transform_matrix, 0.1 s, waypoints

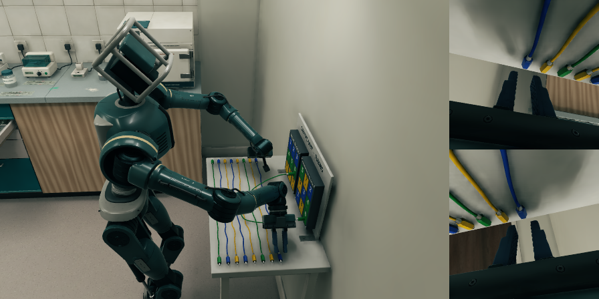R 536 -295 41, 0 -70 -71, 100 0 0, 21. L 535 276 42, 0 71 -71, -100 0 -1, 21. Base. Camera 272 -1084 1016, 6 82 -56, 100 -7 1
right matrix: -0.003 1.000 0.001 0.536 0.711 0.003 -0.703 -0.295 -0.703 -0.002 -0.711 0.041; gripper: 0.021
left matrix: 0.008 -1.000 0.004 0.535 -0.709 -0.002 0.705 0.276 -0.705 -0.009 -0.709 0.042; gripper: 0.021
base: 0.000 0.000 0.000

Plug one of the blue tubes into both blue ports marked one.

right matrix: -0.004 1.000 0.001 0.536 0.711 0.004 -0.703 -0.295 -0.703 -0.001 -0.711 0.015
left matrix: 0.007 -1.000 0.005 0.535 -0.709 -0.002 0.705 0.275 -0.705 -0.009 -0.709 0.014
base: 0.001 0.000 0.000
